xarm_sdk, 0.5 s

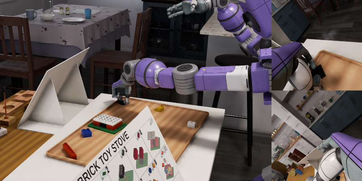R 496 -248 417, 28 94 -21, 94 -31 -12, 96, tips 15 -12 123, 21 106 124, 4 106 125, -13 107 122. L 705 -77 9, -1 -1 -100, -79 61 0, 7, tips 17 -32 106, 18 -64 108, 6 -43 74, -10 -40 66. Base. Camera 189 1570 680, 25 -91 -33, -96 -28 3
right.set_servo_cartesian([495.9, -248.1, 417.0, -149.6, -76.2, 42.0])
right.set_gripper_position(850)
right.move_thumb(14.9, -12.0, 123.1)
right.move_index(21.1, 105.6, 124.2)
right.move_middle(3.9, 106.3, 125.3)
right.move_ring(-12.5, 106.7, 121.6)
left.set_servo_cartesian([704.8, -76.8, 8.6, 179.9, -0.6, -127.9])
left.set_gripper_position(62)
left.move_thumb(17.3, -31.8, 106.2)
left.move_index(17.6, -64.2, 107.7)
left.move_middle(6.3, -43.4, 74.4)
left.move_ring(-10.1, -40.2, 66.3)
base.move(0.0, 0.0, 0.0)

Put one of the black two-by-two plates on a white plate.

right.set_servo_cartesian([496.2, -248.0, 417.0, -149.6, -76.2, 42.0])
left.set_servo_cartesian([703.8, -75.6, 10.7, 179.4, -0.6, -127.9])
left.set_gripper_position(0)
left.move_thumb(18.3, -38.8, 102.4)
left.move_index(19.6, -54.8, 103.1)
left.move_middle(6.3, -43.4, 71.4)
left.move_ring(-10.1, -40.2, 63.3)
base.move(0.0, 0.1, 0.0)
